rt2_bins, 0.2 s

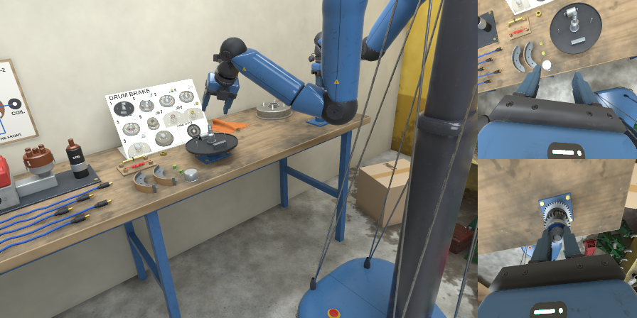R 605 -347 178, 0 0 -100, -4 -100 0, 26. L 442 358 276, 57 2 -82, -36 -89 -28, 62. Base. Camera -453 875 569, 75 -50 -43, -58 -81 -8

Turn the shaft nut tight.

0 128 128 128 128 128 128 146 128 128 128 128 128 128 87 128 128 128
